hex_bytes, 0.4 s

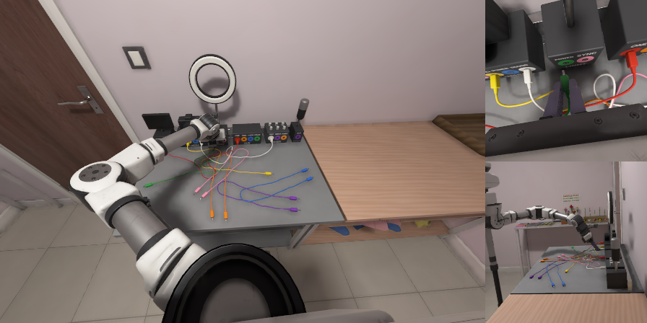R -142 546 627, -7 85 52, 99 0 12, 12. Base. Camera 1414, 0 74 67, 100 0 0

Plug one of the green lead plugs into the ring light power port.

7ED82F8C87B57FB887FFF800800800
